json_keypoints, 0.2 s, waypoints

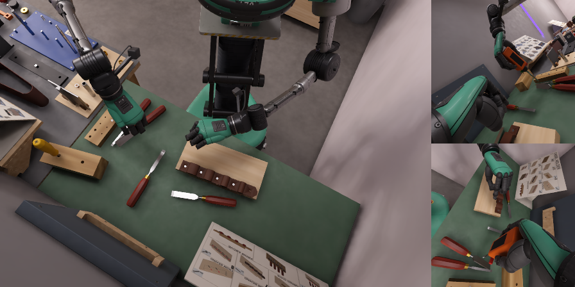R 406 -315 1023, -13 -23 -96, 64 72 -26, 36, tips 13 20 124, 21 71 125, 4 71 125, -13 69 122, -28 67 109. L 439 -143 969, 21 -61 -77, -24 73 -64, 0, tips 21 -44 81, 18 -48 124, 6 -44 74, -10 -40 66, -22 -39 60. Base. Camera 718 -75 1732, -33 2 -94, -6 100 4
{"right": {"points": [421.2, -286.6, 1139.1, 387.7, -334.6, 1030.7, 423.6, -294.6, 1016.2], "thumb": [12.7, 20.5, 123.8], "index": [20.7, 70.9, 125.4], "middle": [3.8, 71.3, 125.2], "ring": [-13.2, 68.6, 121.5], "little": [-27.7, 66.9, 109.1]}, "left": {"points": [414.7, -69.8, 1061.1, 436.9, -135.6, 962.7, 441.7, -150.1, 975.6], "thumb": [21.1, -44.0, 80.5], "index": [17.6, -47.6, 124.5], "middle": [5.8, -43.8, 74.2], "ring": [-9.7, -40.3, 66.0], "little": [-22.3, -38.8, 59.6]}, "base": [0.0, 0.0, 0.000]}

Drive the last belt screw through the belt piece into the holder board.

{"right": {"points": [400.9, -329.5, 1135.7, 369.8, -376.7, 1027.9, 395.7, -348.0, 1015.5], "thumb": [15.1, 60.4, 108.9], "index": [20.0, 47.0, 117.4], "middle": [4.2, 58.5, 120.9], "ring": [-12.4, 62.0, 119.7], "little": [-27.6, 66.8, 109.1]}, "left": {"points": [414.3, -67.6, 1060.6, 437.2, -133.4, 962.4, 442.0, -147.9, 975.2], "thumb": [21.1, -44.1, 80.6], "index": [16.8, -47.9, 124.3], "ring": [-9.5, -40.0, 66.3], "little": [-22.2, -39.0, 60.0]}, "base": [0.1, 0.0, 0.000]}
